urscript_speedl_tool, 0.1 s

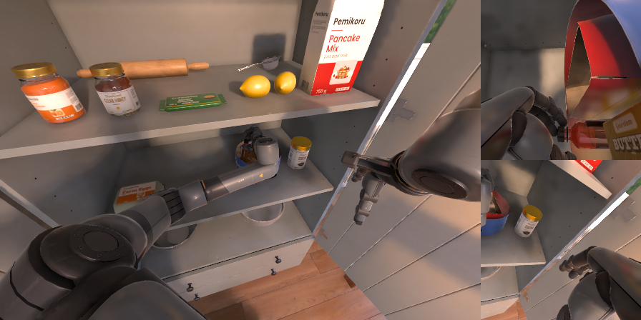R 263 311 238, 0 100 0, 49 0 87, 96, tips 17 -13 122, 29 106 123, 6 107 125, -18 107 121. L 26 450 642, -64 56 53, -51 20 -84, 35, tips 17 -21 123, 26 -75 124, 6 -70 123, -15 -69 121. Camera 550, 0 65 76, 100 0 0

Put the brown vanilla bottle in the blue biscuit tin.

speedl(in_tool([0.000, 0.000, 0.000, 0.00, 0.00, 0.00]), a=5) # right
rq_move(0) # right
set_thumb([0.000, 0.000, 0.000]) # right
set_index([0.000, 0.000, 0.000]) # right
set_middle([0.000, 0.000, 0.000]) # right
set_ring([0.000, 0.000, 0.000]) # right
speedl(in_tool([0.000, 0.000, 0.000, 0.00, 0.00, 0.00]), a=5) # left
rq_move(149) # left
set_thumb([0.000, 0.000, 0.000]) # left
set_index([0.003, 0.011, 0.004]) # left
set_middle([0.000, 0.000, 0.000]) # left
set_ring([0.000, 0.000, 0.000]) # left
